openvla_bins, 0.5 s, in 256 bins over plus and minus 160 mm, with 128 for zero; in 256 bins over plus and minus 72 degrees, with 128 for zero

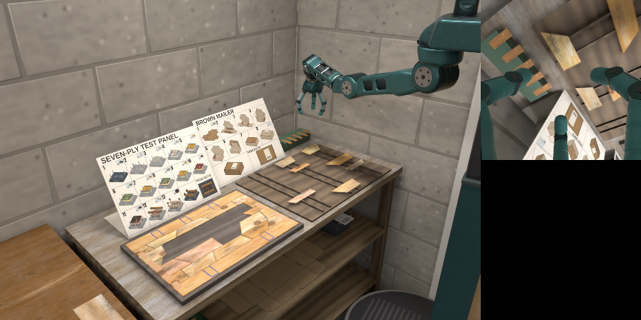R 332 -232 1931, 3 90 44, -29 42 -86, 80, tips 0 -48 152, 42 24 153, -42 24 152. Base. Camera 867, -3 -90 -44

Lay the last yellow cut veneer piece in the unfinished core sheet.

129 162 145 128 128 128 138 128 128 128 128 128 128 128 128 128 128 128 128
